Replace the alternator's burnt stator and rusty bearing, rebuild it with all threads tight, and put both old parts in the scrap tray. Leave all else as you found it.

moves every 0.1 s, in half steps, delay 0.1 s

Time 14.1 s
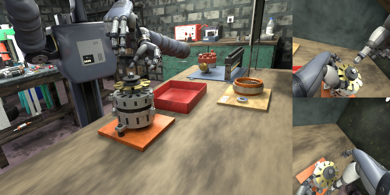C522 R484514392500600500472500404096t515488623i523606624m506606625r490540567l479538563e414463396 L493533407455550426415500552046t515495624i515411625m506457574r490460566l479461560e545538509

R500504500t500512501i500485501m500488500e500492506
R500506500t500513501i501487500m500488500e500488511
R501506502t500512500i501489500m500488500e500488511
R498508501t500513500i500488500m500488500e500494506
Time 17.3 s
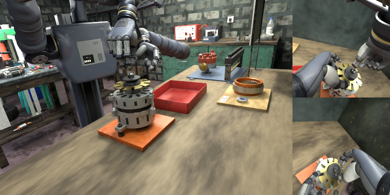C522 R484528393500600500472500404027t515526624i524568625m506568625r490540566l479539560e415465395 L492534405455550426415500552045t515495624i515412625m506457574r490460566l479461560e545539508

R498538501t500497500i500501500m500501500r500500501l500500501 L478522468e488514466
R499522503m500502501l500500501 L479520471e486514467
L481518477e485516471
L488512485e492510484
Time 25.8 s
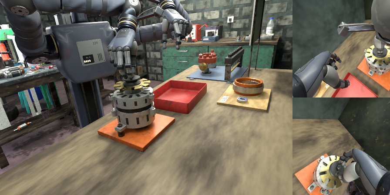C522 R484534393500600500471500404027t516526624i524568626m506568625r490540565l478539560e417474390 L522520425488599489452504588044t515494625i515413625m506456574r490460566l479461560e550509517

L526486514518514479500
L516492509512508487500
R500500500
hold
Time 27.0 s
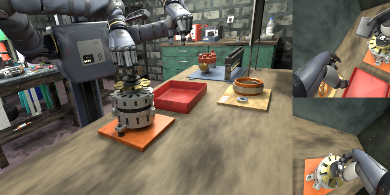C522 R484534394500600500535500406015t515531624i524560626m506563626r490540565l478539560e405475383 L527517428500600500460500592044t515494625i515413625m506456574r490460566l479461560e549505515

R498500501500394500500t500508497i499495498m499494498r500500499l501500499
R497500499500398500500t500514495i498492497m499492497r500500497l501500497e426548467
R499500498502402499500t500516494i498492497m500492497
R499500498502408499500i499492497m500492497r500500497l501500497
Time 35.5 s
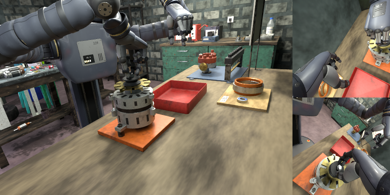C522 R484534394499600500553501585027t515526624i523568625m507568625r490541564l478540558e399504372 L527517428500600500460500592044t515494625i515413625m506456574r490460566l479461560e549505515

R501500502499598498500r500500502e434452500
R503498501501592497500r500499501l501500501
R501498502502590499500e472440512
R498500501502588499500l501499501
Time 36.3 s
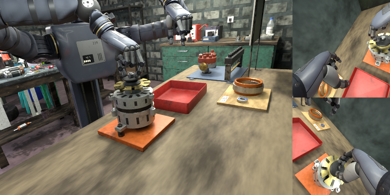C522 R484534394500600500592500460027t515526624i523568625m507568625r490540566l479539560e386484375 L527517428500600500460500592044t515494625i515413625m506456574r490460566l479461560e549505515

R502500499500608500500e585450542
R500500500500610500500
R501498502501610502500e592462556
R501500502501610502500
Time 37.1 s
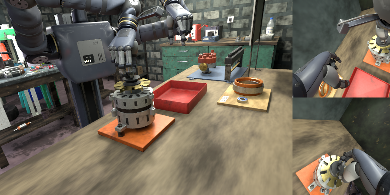C522 R484534394500600500473500404027t515526624i523568625m507568625r490540566l479539560e417470392 L527517428500600500460500592044t515494625i515413625m506456574r490460566l479461560e549505515

hold
Rt500505500i500496500m500495500
hold
Rt500505500i500496500m500495500
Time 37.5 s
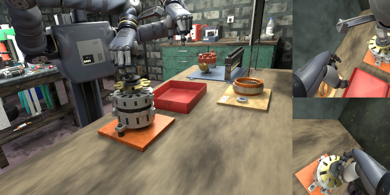C522 R484534394500600500471500404025t515527624i523567625m507567625r490540566l479539560e417470392 L527517428500600500460500592044t515494625i515413625m506456574r490460566l479461560e549505515

R498500501t500504500i500496500m500495500
Rt500504500i500496500m500494500
Rt500499500i500496500m500500499
Rt500501500i500499500m500498499
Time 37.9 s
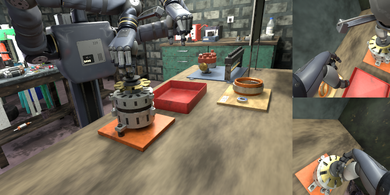C522 R484534394500600500471500404015t515532625i523562625m507562626r490540566l479539560e417470392 L527517428500600500460500592044t515494625i515413625m506456574r490460566l479461560e549505515

Rt501508498i500498499m499494498r500500499l500500499
Rt501514496i499496498m499491497r500500497l500500497
Ri499495498
R500500500500486500500r500500497l501500497
R500500500500446500500r500500497l501501497
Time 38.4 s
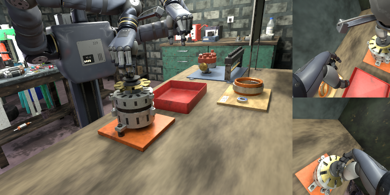C522 R484534394500600500471500404013t515533624i523560625m506561626r490540564l479539557e417470392 L527517428500600500460500592044t515494625i515413625m506456574r490460566l479461560e549505515

R498500501502408499500r500500497e429500462
R497500499502394499500r500500497l500500498
R500500500500392500500t500512496m500492497r500500497l500500498
R500500500500392500500t499514496i499495499m500491497l500500498e410536456
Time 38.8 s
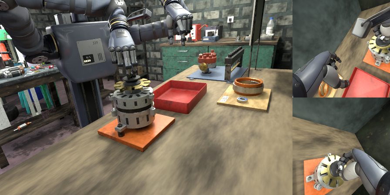C522 R484534394500600501529501404012t516533624i523560625m506561626r491540560l479540554e404471385 L527517428500600500460500592044t515494625i515413625m506456574r490460566l479461560e549505515

R500500500500394500500t499516494i499494498m500491496r499501498l500501498
R500500500499398498500t499517494m500490496
R500500500499404498500t499515495m500491496r500501499l500501499e447552472
R500500500500408500500t499513496i500496499m500492497r500502499l500501499
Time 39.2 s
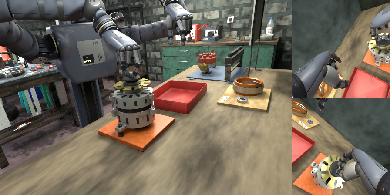C522 R484534394500600500589500454012t516533624i523559625m506560626r490540557l479540552e387481376 L527517428500600500460500592044t515494625i515413625m506456574r490460566l479461560e549505515

R502500499500412500500t499515495i499495499m500491496
R502500499500412500500t499517494e511582477
R502500499500408500500r500501499
R502502499500404500500i499495498
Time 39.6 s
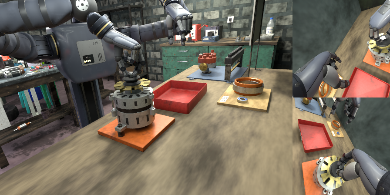C522 R484534394500600500598500519012t516533624i523559625m507560626r490542556l478541551e384494371 L527517428500600500460500592044t515494625i515413625m506456574r490460566l479461560e549505515

R501502502500398500500
R501500502500392500500
R503500501498390501500e597516520
R503502501498400501500t499512496i499496499m499493497
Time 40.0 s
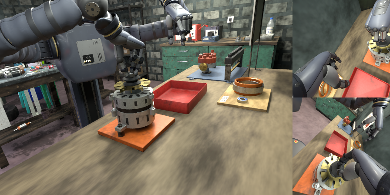C522 R484534394501600500558499581012t516533624i523559625m507560626r490543556l478541551e396505371 L527517428500600500460500592044t515494625i515413625m506456574r490460566l479461560e549505515

R501500504499440503500t500504499i500499500m500498499
R501500504499478503500t500499500i500501500m500501500
Rt499498500i500503500m500503500
Rt499498500i500504500m500504500
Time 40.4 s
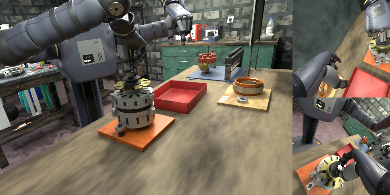C522 R484534394501600501515499599014t517531625i523560625m507560626r490543556l478541551e409506375 L527517428500600500460500592044t515494625i515413625m506456574r490460566l479461560e549505515

Rt499497500i500505500m500506500r500500501
Rt499496499i500505500m500506500r500497503l501498503
Rt498496499m500504500r500498506l500498505
Rt499498500m500501500r500499504l500499504
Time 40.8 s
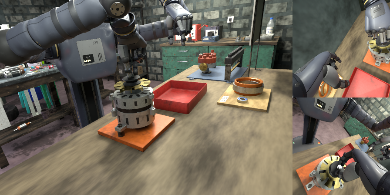C522 R484534394500600500515500599024t516527625i523565625m507567626r490542557l479541552e409506375 L527517428500600500460500592044t515494625i515413625m506456574r490460566l479461560e549505515

Ri500501500r500500502l500500502
R500500500500510500500t500501500r500501504l500500502
R500500500500550500500t500501500e452496483
R497500499500590500500
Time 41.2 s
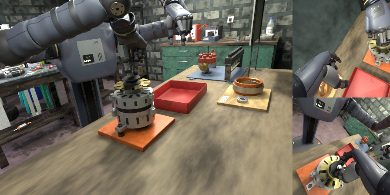C522 R484534394500600500518500598028t515525624i523567625m507568626r490541562l478539556e409506375 L527517428500600500460500592044t515494625i515413625m506456574r490460566l479461560e549505515

R495498498500606500500r500500502l501500502e401482478
R496498501500608500500
R501498502499602498500r500499501e428460496
R503500501501594497500l500500501e444444505
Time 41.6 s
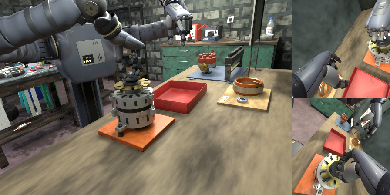C522 R484534393499600500579501561027t515526624i523567625m507568626r490541566l479539558e391502371 L526517428500600500460500592044t515494625i515413625m506456574r490460566l479461560e549505515

R501500502501588497500
R498500501500588500500
R498498501500588500500
R501498502500590500500
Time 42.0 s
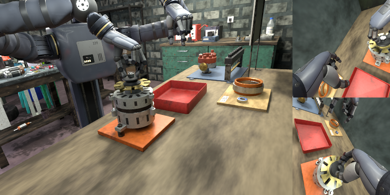C522 R484534394500600500600500498027t515526624i523567625m507568626r490540566l479539559e383490372 L527517428500600500460500592044t515494625i515413625m506456574r490460566l479461560e549505515

R503500501500594500500e543444525
R503500501500600500500
R500500500500606500500
R502500499500610500500e590456544
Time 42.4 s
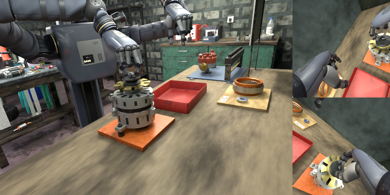C522 R484534394500600500574500433027t515526624i523567625m507568626r490540566l479539559e391479378 L527517428500600500460500592044t515494625i515413625m506456574r490460566l479461560e549505515

R502500499500610500500e595454557
R501500502500610500500
R499500503501606502500e583490549
R499500503501568502500
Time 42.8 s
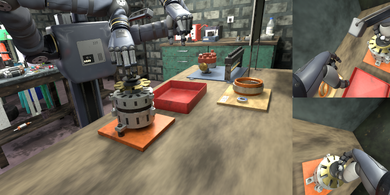C522 R484534394501600500502500400027t515526624i523567625m507568626r490540566l479539559e410471388 L527517428500600500460500592044t515494625i515413625m506456574r490460566l479461560e549505515

R501500502501526502500
hold
Rt500503500i500498501m500496500
Rt500505500i500497501m500494500
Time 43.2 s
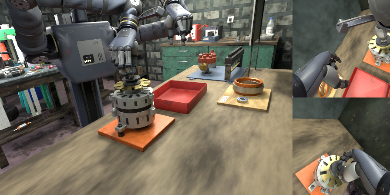C522 R484534394500600500471500404027t515526624i523567625m507568626r490540566l479539559e417471392 L527517428500600500460500592044t515494625i515413625m506456574r490460566l479461560e549505515

R500500500i500495500m500494500
Rt500504500i500493500m500494500
Rt500504500i500494499m500499499
Rt500504500i500494500
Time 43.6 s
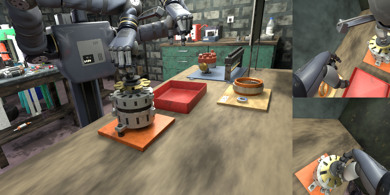C522 R484534394500600500471500404017t515531624i523562626m507562626r490540566l479539559e417471392 L527517428500600500460500592044t515494625i515413625m506456574r490460566l479461560e549505515

Rt500503499i500498499m500496499
Rt500509497i499495498m499492498r500500498l500500498
R500500500500494500500t501511496i499494497m499491497r500500497
R500500500500458500500l501500497
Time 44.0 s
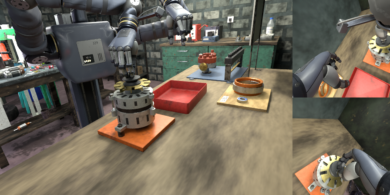C522 R484534394500600500471500404014t515532624i524560626m506561626r490540566l479539559e417471392 L527517428500600500460500592044t515494625i515413625m506456574r490460566l479461560e549505515

R499500503499418498500t501512496i499494498r500500497
R498498501499396498500i499495499r500500497l501501498e416506456
R498498501502392499500t500512496l500500498
R500498500500392500500t500514496i499494498m500492497r500500497l500500498e407532455
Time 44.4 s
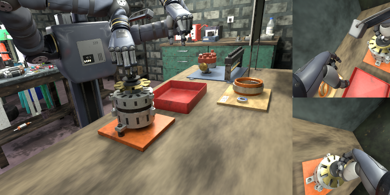C522 R484534394500600500523500403012t516533624i524559625m506560625r491540562l479540556e406471386 L527517428500600500460500592044t515494625i515413625m506456574r490460566l479461560e549505515

R500500500500392500500t499516495i498492497m500491496l500500498
R500498500500396500500r500500497l500501498
R500498500502402499500r499501498l500501498e443550472
R500500500502408499500
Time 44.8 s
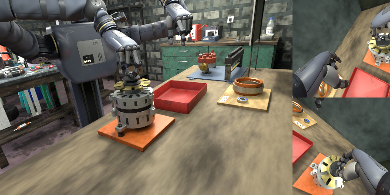C522 R484534394499600500586501449011t516533624i523558625m506560625r491540559l479540553e388481376 L527517428500600500460500592044t515494625i515413625m506456574r490460566l479461560e549505515

R500500500499412498500
R500500500499412498500m500491497r500501499l500501499
R502500499500410500500
R502500499500410500500
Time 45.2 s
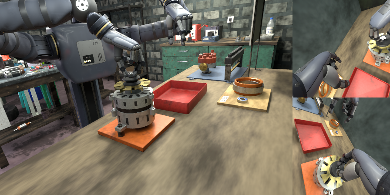C522 R484534394500600500599500514011t516533624i523558625m506560625r490541557l478541552e383492372 L527517428500600500460500592044t515494625i515413625m506456574r490460566l479461560e549505515

R502500499500404500500i499494498r500501499
R500500500498396501500
R501500502498390501500e595524515
R501500502501390502500t499515495m500492496r500501500
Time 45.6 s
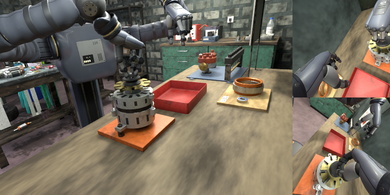C522 R484534394500600500565500576012t516532624i524558625m506560626r490542556l478542551e394503371 L527517428500600500460500592044t515494625i515413625m506456574r490460566l479461560e549505515

R501500502501422502500t500507498i499497499m500496498
R501500502498466501500t500499500i500501500m500501500r500499500
Rt499499500i500502500m500502500r500499500
Rt499498500i500503500m500504500
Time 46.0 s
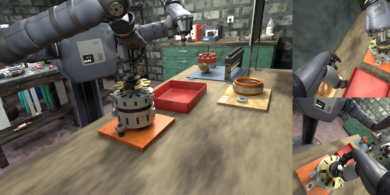C522 R484534394501600501515499599013t517531624i524559625m507560626r490543556l478542551e408505375 L527517428500600500460500592044t515494625i515413625m506456574r490460566l479461560e549505515

Rt499497500i500504500m500504500
Rt499494500i500506500m500507500r500499502l500499501
Rt498495500i500505500m500505500r500499506l501498505
Rt499498500i500504500l500499504
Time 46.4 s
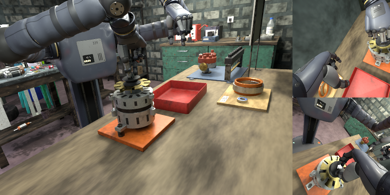C522 R484534394501600500515500599023t516527624i524564625m507565626r490541557l478541551e409505375 L527517428500600500460500592044t515494625i515413625m506456574r490460566l479461560e549505515

Rt499501500l500499503
R500500500500502500500r500500502l500500502
R500500500500534500500t500501500r500500502e466492489
R500500500500576500500l500500502
